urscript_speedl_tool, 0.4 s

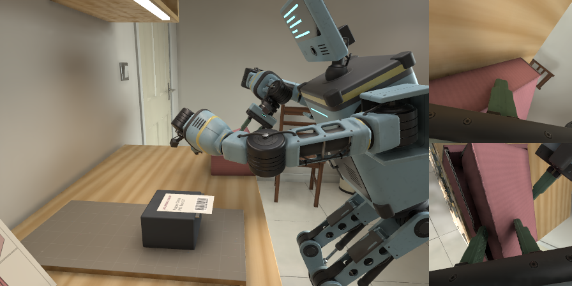R 126 265 986, -57 82 -1, -82 -57 0, 45. L -20 313 971, 35 65 67, -9 -69 72, 0. Base. Camera 1228, 0 29 96, 100 -1 0

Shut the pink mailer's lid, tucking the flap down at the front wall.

speedl(in_tool([0.001, -0.002, -0.002, 0.08, 0.00, 0.00]), a=5) # right
rq_move(152) # right
speedl(in_tool([0.001, 0.000, -0.001, 0.00, 0.00, 0.00]), a=5) # left
rq_move(255) # left
set_base([0.000, 0.000, 0.000])
